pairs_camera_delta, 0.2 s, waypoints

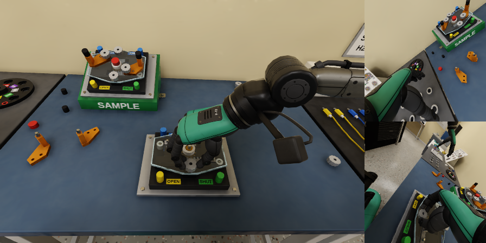R 19 83 362, -9 72 68, -99 -13 0, 19, tips 14 29 124, 23 64 125, 6 64 125, -10 42 57, -22 41 52. L -453 1 291, -6 73 68, 10 69 -72, 96, tips 15 12 123, 21 -106 124, 4 -106 125, -13 -107 122, -28 -104 102. Base. Head -16 32. Camera 379, 5 -73 -69

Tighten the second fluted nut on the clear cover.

R: position x=+0 y=+0 z=+0 rotation rx=+0.3 ry=-4.4 rz=-4.1 grip=+2 thumb thumb_x=+0 thumb_y=-2 thumb_z=+0 index index_x=+0 index_y=+1 index_z=+0 middle middle_x=+0 middle_y=+1 middle_z=+0 ring ring_x=+0 ring_y=+0 ring_z=+0 little little_x=+1 little_y=+0 little_z=+0 | L: position x=-1 y=+0 z=+0 thumb thumb_x=+0 thumb_y=+0 thumb_z=+0 middle middle_x=+0 middle_y=+0 middle_z=+0 | base forward=+0 left=+0 turn_left=+0.0 | head pan=-0.2 tilt=-0.1
